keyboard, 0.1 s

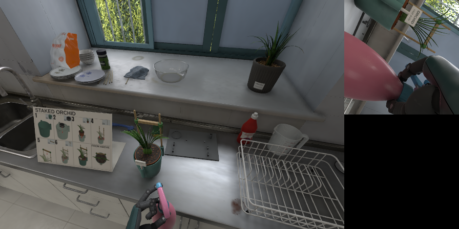R -23 525 168, 90 13 41, -40 -8 91, 43, tips 23 34 125, 25 73 127, 1 112 128, -10 40 66, -21 39 59. Base. Head 14 40. Camera 717, 0 64 77, 100 0 0

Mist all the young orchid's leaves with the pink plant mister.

> x16 middle 1 -2 0
